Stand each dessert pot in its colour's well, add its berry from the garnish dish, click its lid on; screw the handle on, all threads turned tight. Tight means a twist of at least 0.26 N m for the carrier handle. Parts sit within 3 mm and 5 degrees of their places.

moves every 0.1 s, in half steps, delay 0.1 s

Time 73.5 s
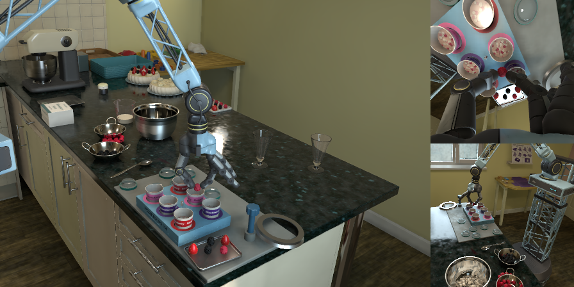C524 R494660536504600499600496506014t500480676i530617663m500518678r470618663e424497524

R497510527
hold
hold
hold
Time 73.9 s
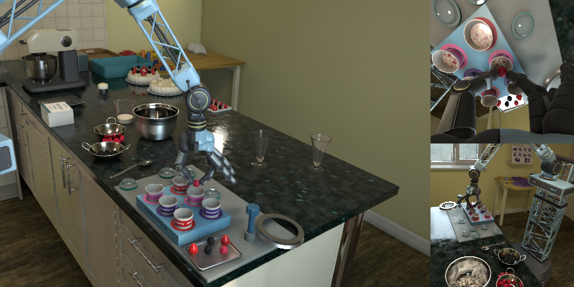C524 R493661541504600499600496503014t500480676i530617663m500518678r470618663e423499527

R498512499
R499522497
R499528497
R501524498
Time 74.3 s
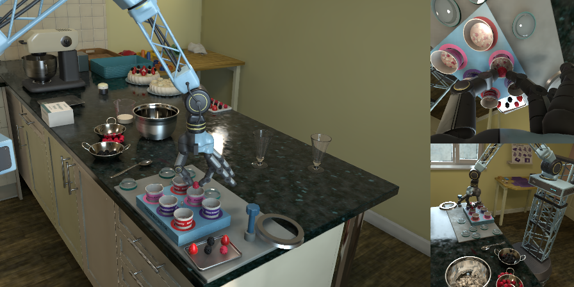C524 R493664541504600499600496504014t500480676i530617663m500518678r470618663e425501527

R498518499
R500512500
R500506500
hold
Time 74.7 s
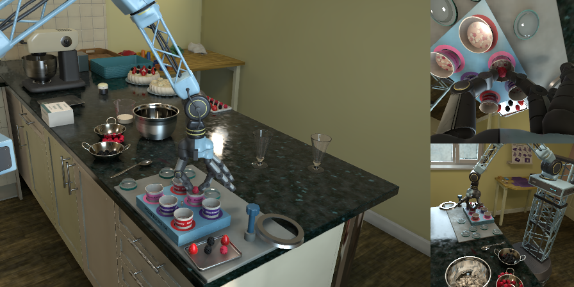C524 R493668541504600499600496504014t500480676i530617663m500518678r470618663e426503528

hold
Rt500502500m500497499r500502498
R500500500500498500500t500501500m500499500r500501499
Rt500499500m500501500r500501500
hold
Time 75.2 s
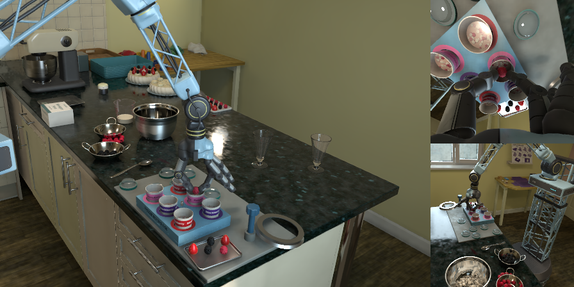C524 R493668541504600499600496504015t500480676i530617663m500518679r470616665e426503527

Rt500498500m500501500
Rt500498500m500501500r500501499
R500492500t500496500m500503500r500499501
R499484497t500496500r500498502
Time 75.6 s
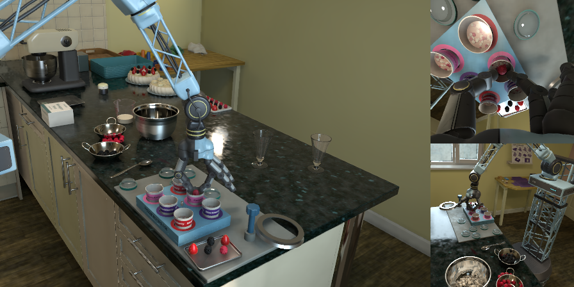C524 R493668541504600499600496504017t500479676i530617663m500519679r470618663e426503527

R499478497i500501499r500501500
R500478500t500499500i500504497r500505496
R502484501t500501500i500506496r500506495
Ri500505496
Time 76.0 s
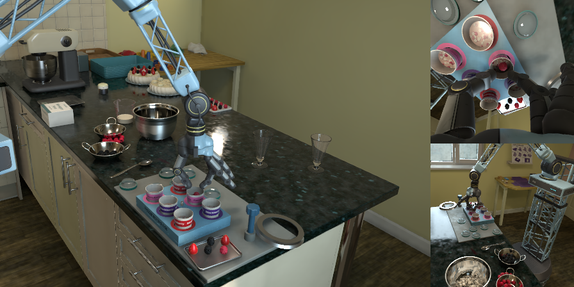C524 R493664541504600499600496505023t500475676i530619661m500522679r470619662e424500527

Ri500503497r500504496
hold
R499502502t500502500i500503497m500497499r500502498
R500508500t500505500m500493499
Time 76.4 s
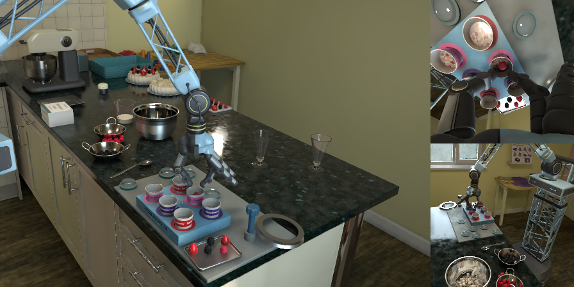C524 R493663540504600499600496505022t500476676i530619662m500522679r470621661e424500527

R502514501t500505500
R504518499t500505500m500495500
R504518499t500505500m500495500
Rt500505500m500495500
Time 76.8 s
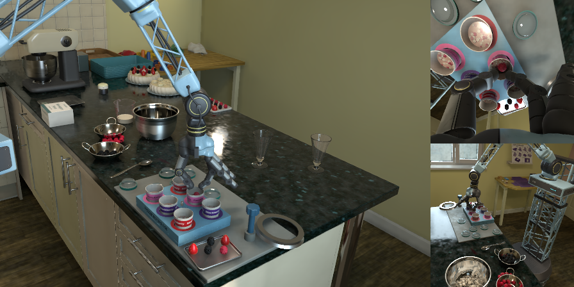C524 R494666541504600499600496505010t500481676i530620661m500515678r470621660e426502527

R500504500t500505500m500495500
Rt500505500m500495500
Rt500505500m500495500
R500502500t500501499m500499499
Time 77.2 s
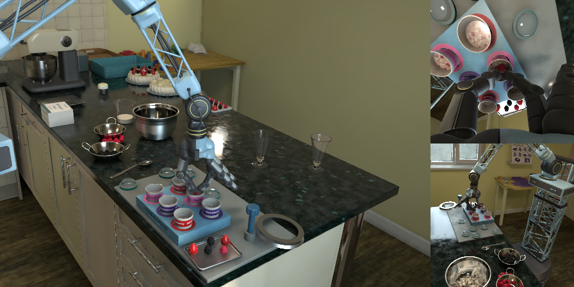C524 R494667540504600499600496504000t500487676i530620661m500510678r470621660e427503527

R500508500t500502499i500503497m500497499r500502498
R500514500t500502499i500502498m500497499r500500499
R500514500i500502499
R500508500r500501499
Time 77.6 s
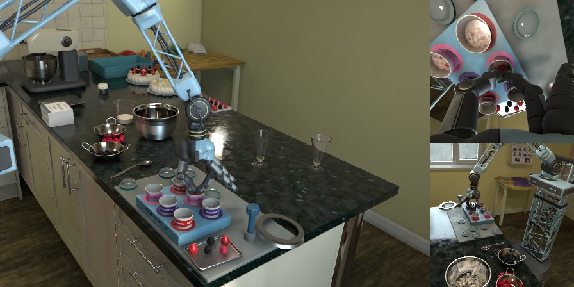C524 R494669540504600499600496504000t500488676i530618663m500509678r470619662e427504528

R497504501
R496502501i500500499
R495502502i500497502r500503497
R495502502
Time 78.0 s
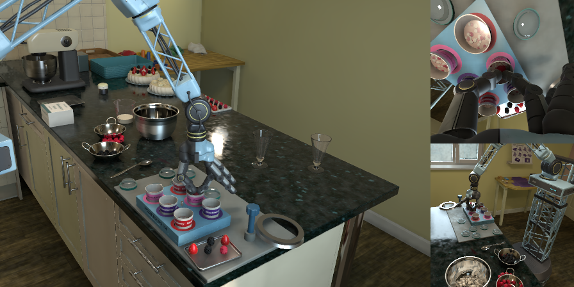C524 R494670541504600499600496504000t500488676i530620661m500509678r470618663e427504528

R496502501
R498500499
R498494499
R498484499
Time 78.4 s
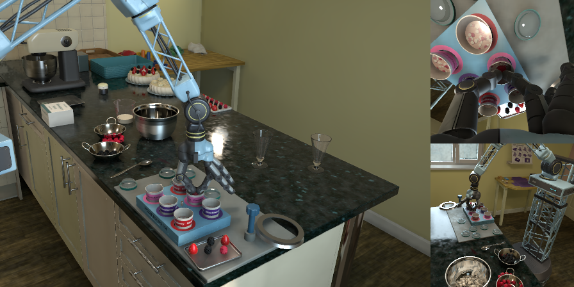C524 R493670541504600499600496504000t500488676i530618662m500509678r470615665e427504528

R498468499
R500456500
R500468500
hold
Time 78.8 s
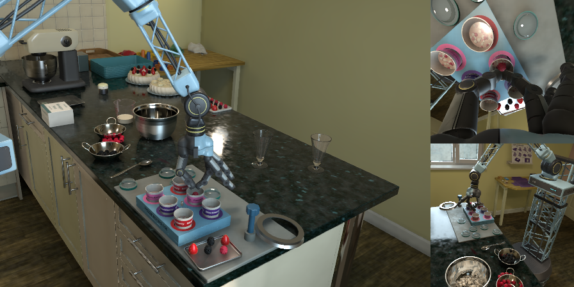C524 R493663541504600499600496505000t500488676i530618663m500509678r470615665e424499526

hold
hold
R505492491500506500500r500505496
R514486477500514500500t500498500i500502499m500502500r500509493
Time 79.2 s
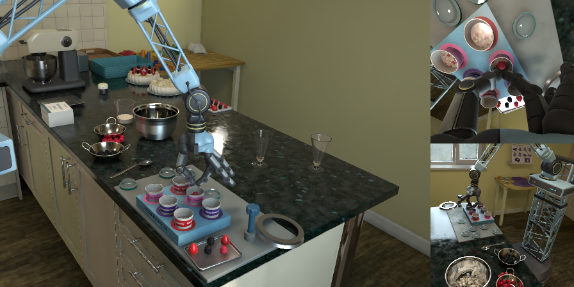C524 R493662541504600499600496504000t500488676i530618663m500509678r470615665e424499526

R527482454500522500500t500490500i500505496m500510500
R538482433500530500500t500486500i500506495m500516500r500508493
R548484417501534498500t500487500i500505496
R552490410501536498500
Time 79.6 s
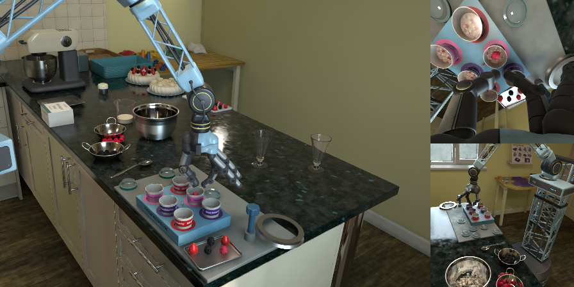C524 R499659530504600499599496487016t500479676i530622659m500519678r470623658e427498522

R553500408500536500500
R553508408500536500500
R552520410500536500500
R549532413498536499500
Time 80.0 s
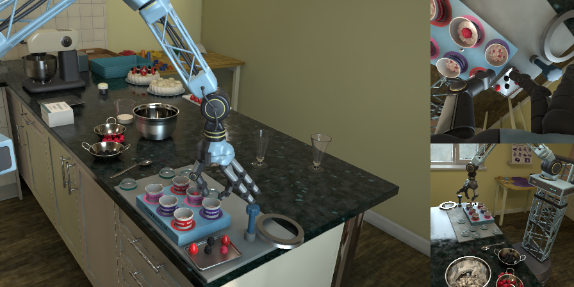C524 R510659511503600498592496462028t500473676i530625657m500525678r470625657e434502515

R541552430498532499500
R531566447499526497500e544558494
R517564470501516498500e535550497
R505550487
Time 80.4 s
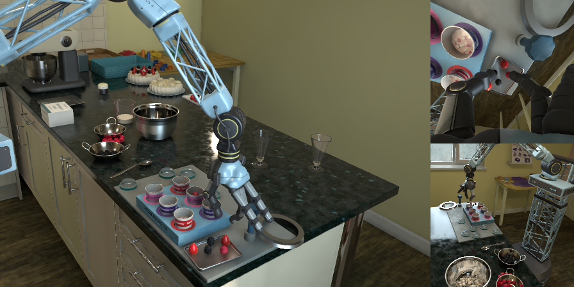C524 R518670498503600497582496443028t500473676i530625657m500525678r470625657e444513513

R501526498
hold
hold
R497500501
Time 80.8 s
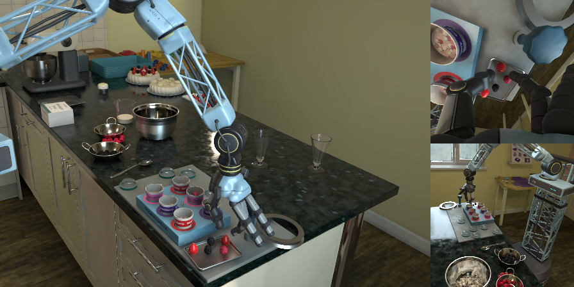C524 R518675497503600497581496442028t500473676i530625657m500525678r470625657e445515512

hold
hold
R498514499
R494530498
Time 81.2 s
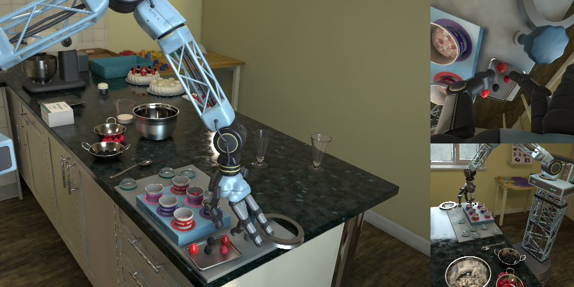C524 R518675497503600497582496442028t500473676i530625657m500525678r470625657e445515512

R494538498
R498532499
R500518500
hold
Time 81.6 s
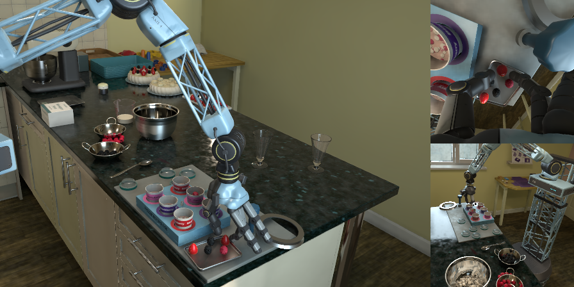C524 R517682497503600497582496442028t500473676i530625657m500525678r470625657e448520512

hold
hold
Rt500504500m500496500
Rt500505500m500494500
Rt500505500
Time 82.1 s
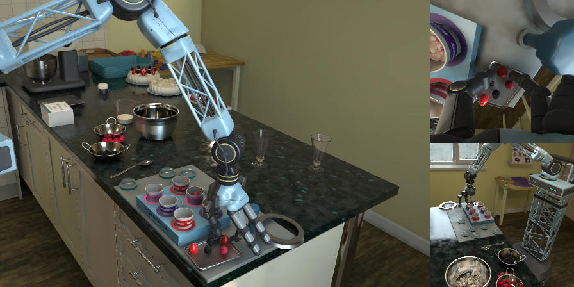C524 R517683497503600497582496442023t500475676i530625657m500522678r470625657e448520512

Rt500505500m500494500
Rt500505500m500494500
Rt500505500m500494500
Rt500501499i500499501m500497498r500499501
Ri500498502r500498502
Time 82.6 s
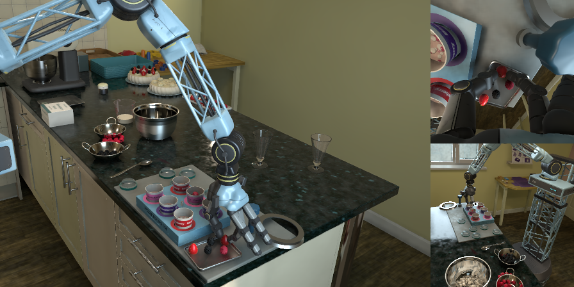C524 R517683497503600497582496442015t500479676i530625657m500518679r470625657e448519512

R498490499i500497503r500497503
R497470501m500498499
R485444506
R462424512
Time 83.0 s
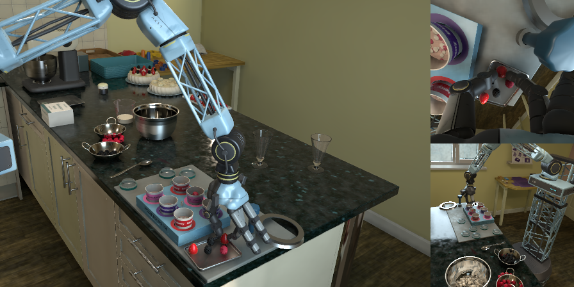C524 R517679497503600497581496442016t500478676i530622659m500517678r470622659e445515512

R434422519i500499501r500498501
R412432527
R402450532
R398464532i500499501r500497502
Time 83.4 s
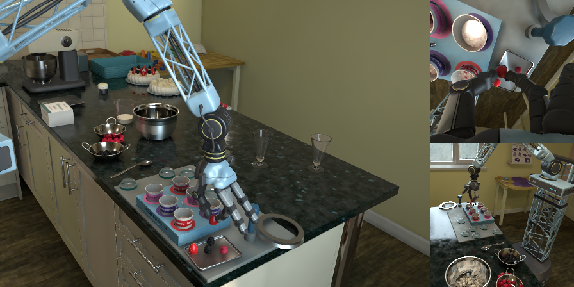C524 R503664501504600497582495442016t500478676i530621660m500518678r470620661e432498514

R408480527
R429496522
R457506513501500504500
R483506507
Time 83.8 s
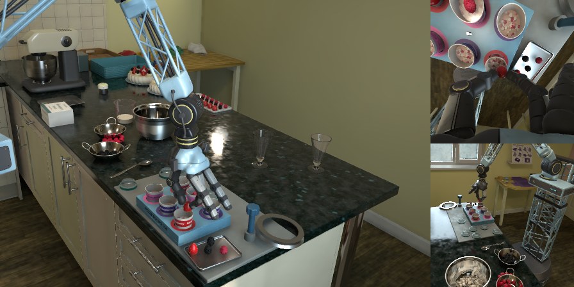C524 R486661507504600497582495442016t500478676i530621661m500518678r470617663e425492517

hold
hold
hold
R502512501
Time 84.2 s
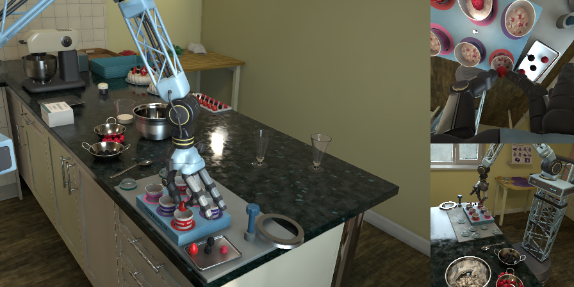C524 R485661507502600498582497442016t500478676i530621661m500518678r470617663e425492517

R504524501
R502528501
R502524501
R500518500
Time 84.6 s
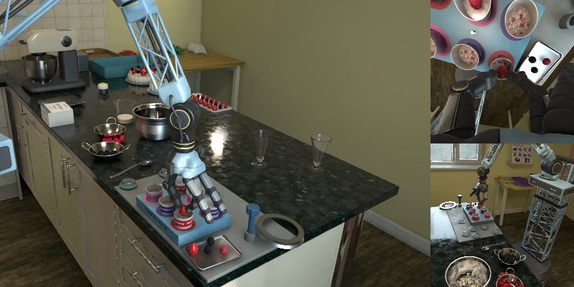C524 R485666507502600497581497442016t500478676i530621661m500518678r470617663e428496517

R500512500
R500506500
hold
hold
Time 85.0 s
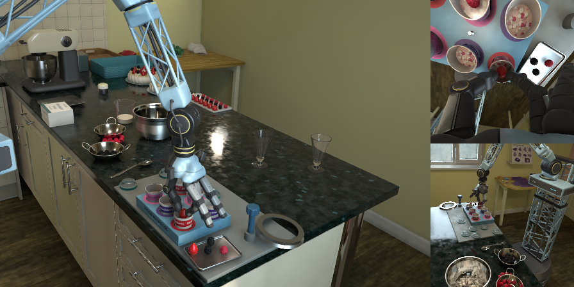C524 R485668507502600497581497442016t500479675i530621661m500518678r470617663e429497517

hold
hold
Rm500499500
Rt500501500
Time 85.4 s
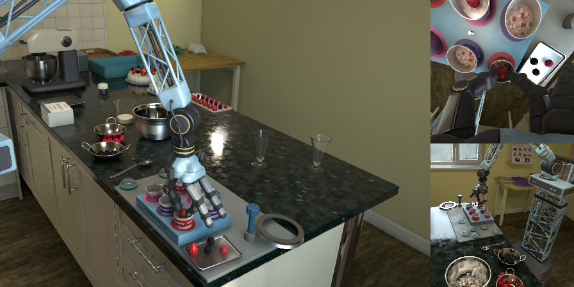C524 R485668507502600498581497442016t500479675i530621661m500518678r470617663e429497517

R500500500500498500500t500499500m500501500
hold
Rt500498500m500501500
R500498500m500502500
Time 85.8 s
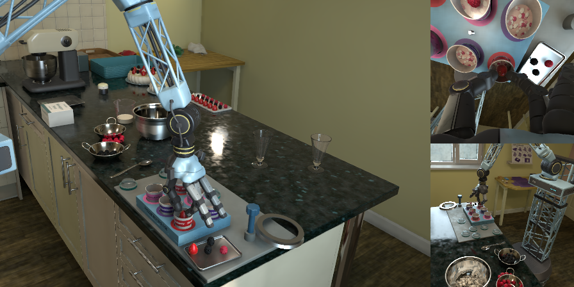C524 R485668507502600498582497443017t500478675i530621661m500518678r470617663e429497517

R500490500t500498500
R498482499t500498500
R498478499t500499500i500502499m500502500r500503498
R497480501i500503497r500505496
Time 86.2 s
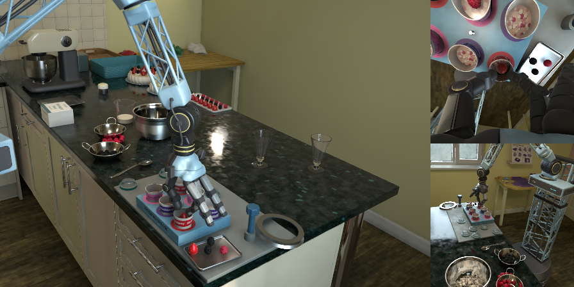C524 R485666507502600498582497443020t500476675i530621661m500520678r470617663e427495516

R499486502i500503497r500506496
Ri500503497r500504496
Ri500505496r500503498
hold
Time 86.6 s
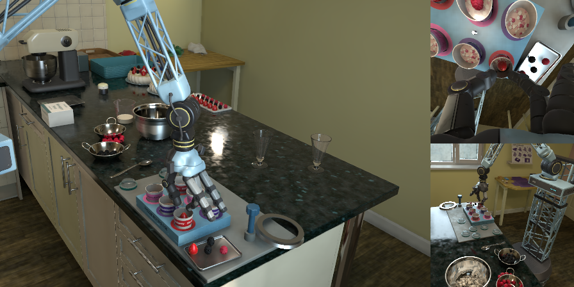C524 R485663507502600498582497443022t500476675i530620661m500521678r470623658e426493517

R500504500t500501500i500504496m500498500r500501499
R500516500t500504500m500495500
R503526499
R503520499t500504500m500495500
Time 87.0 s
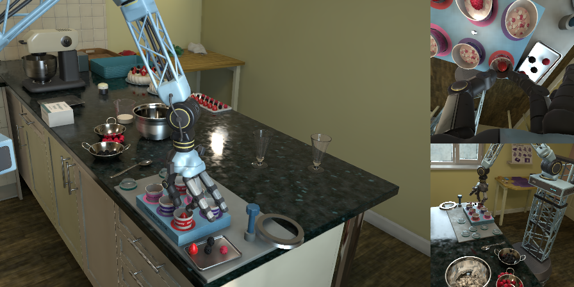C524 R485665507502600497582497443018t500478675i530624657m500519678r470621660e428495517

R500508500t500504500m500495500
Rt500504500m500495500
Rt500504501m500495500
Rt500504501m500495500
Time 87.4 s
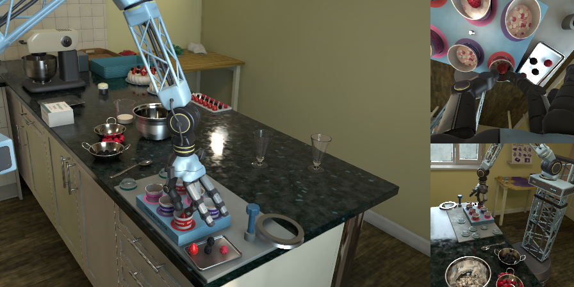C524 R485667507502600498582497443008t500482675i530625657m500513678r470620661e429496517

Rt500504500m500495500
R500500500t500505500m500495500
R502504501t500506500
R503508499t500503500m500499500
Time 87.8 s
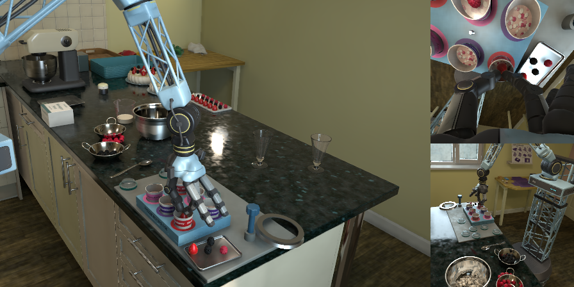C524 R485667507502600498582497443000t500487676i530625657m500508678r470620661e429496517

R503508499t500502499i500497502m500496498r500503497
R500506500i500495504r500502498
Rr500502498
R497504501m500497499r500502498
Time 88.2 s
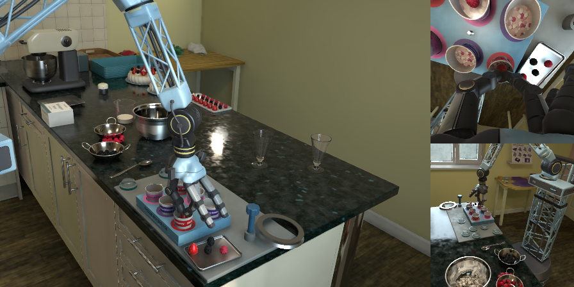C524 R486668507502600498582497443000t500488676i530622659m500508678r470618663e429497517

Ri500498502
R497504501i500498502
R497502501
R499500502
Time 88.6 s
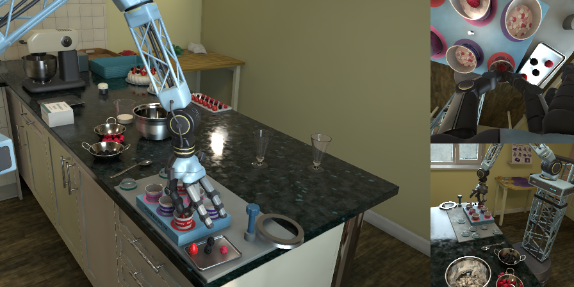C524 R485668507502600498582497443000t500488676i530619661m500508678r470616664e429497517

R500494500i500498501
R500486500
R500474500
R498468499
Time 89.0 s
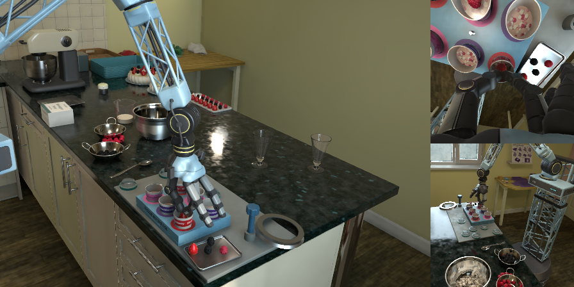C524 R485666508502600498582497443000t500488676i530617663m500508678r470616664e427495517

R497476501
hold
hold
hold
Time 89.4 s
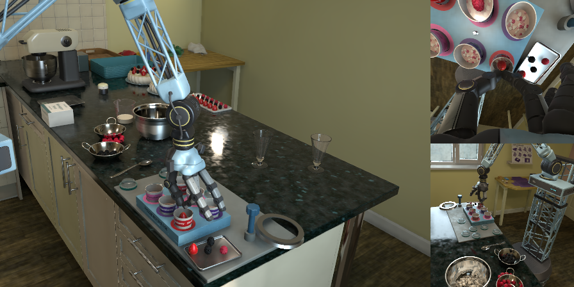C524 R485662508502600498582497443000t500488676i530617663m500508678r470616664e425493517

hold
R512492485500506500500r500505496
R528490469498512499500t500498500i500502499m500501500
R548506447499518497500t500492500i500504497m500509500r500508493
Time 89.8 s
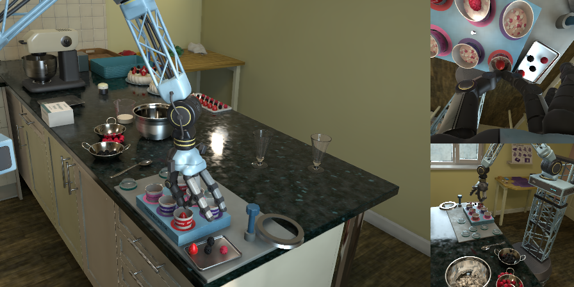C524 R488661505502600497580496440000t500487676i530617662m500508678r470619662e426493516

R562530431500522500500t500488500i500506496m500514500r500505496
R570548421500526500500t500489500i500506495m500514500r500504496
R569556424500524500500m500509500e565564476
R549552445499520497500i500501499
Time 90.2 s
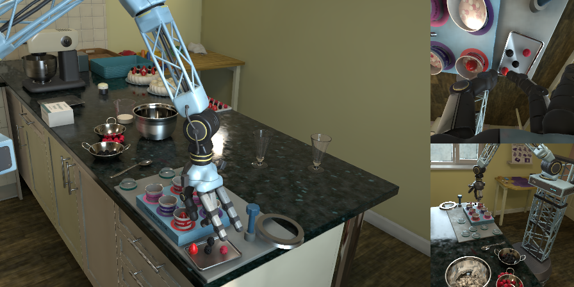C524 R501670490501600496568496427022t500476676i530623659m500522678r470623658e438503511

R531540466499514497500
R514522484
R505508493501502498500
Ri500503497
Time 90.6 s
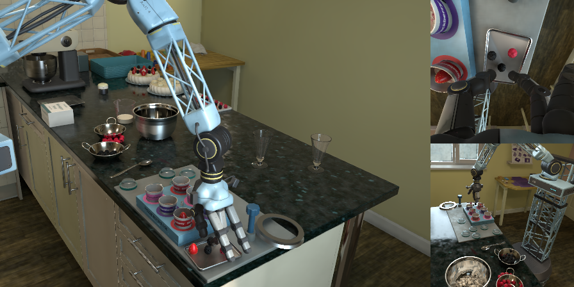C524 R505675485502600496564496423025t500475676i530623659m500523678r470624657e443509509

hold
hold
hold
R498510499
R496522499
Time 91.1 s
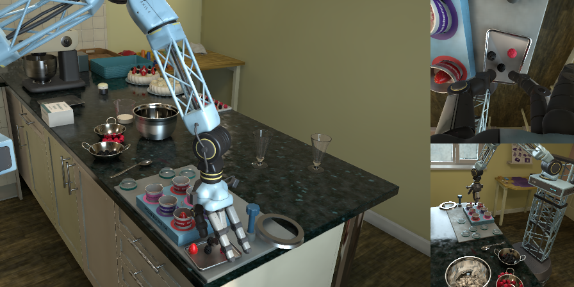C524 R505675485502600496564495423025t500475676i530622659m500523678r470624657e443509509

R496532499
R498532499
R498526499
R497520501
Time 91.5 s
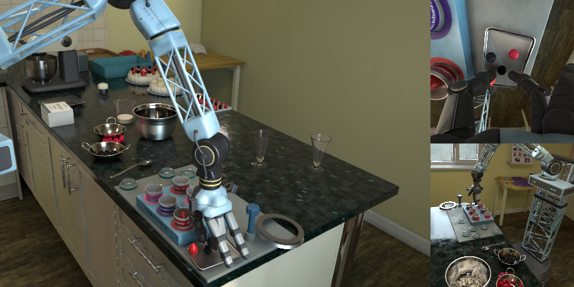C524 R504682485502600496564495423025t500475676i530622659m500523678r470624657e446514508

R500510500
R500504500
hold
hold
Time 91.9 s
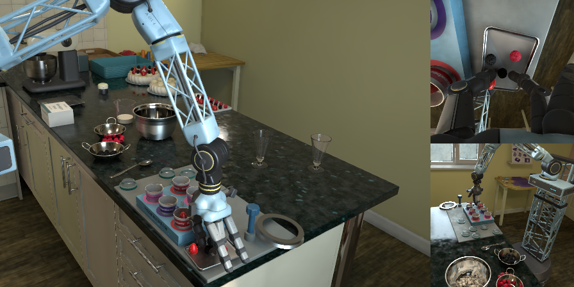C524 R504684485502600496564496423025t500475676i530622659m500523678r470624657e447515508

Rt500502500i500502498m500498500
Rt500505500m500495500
hold
Rt500505500i500503497m500495500
Rt500502500m500499500
Rt500501499i500502498m500497499r500498502
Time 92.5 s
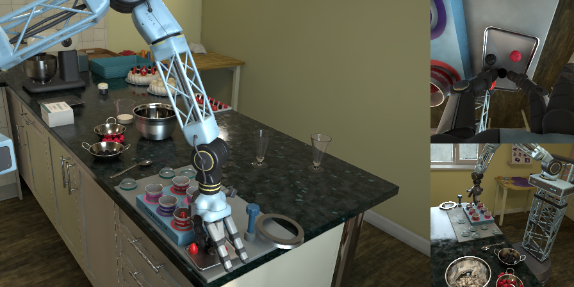C524 R504684485502600496564495423017t500479676i530621660m500519679r470624657e447514508

R500496500i500501499r500496504
R500480500t500502499i500501499m500496499r500495504
R497460501i500501499r500495504
R489434513500502500500r500498502
